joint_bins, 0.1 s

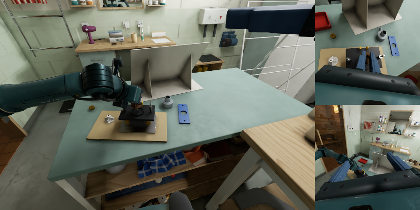R joints 69 31 -8 138 -107 84 13, 361 -93 438, 63 78 -7, 75 -58 32, 110. L joints 83 51 -77 126 -129 78 65, 500 149 145, 68 -14 -72, -19 -98 2, 12. Torso joints 356. Base. Camera 114 12 435, 77 11 -62, 14 -99 0

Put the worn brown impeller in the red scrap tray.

127 128 128 129 128 128 128 255 136 129 131 122 137 131 124 0 129 128 128 128
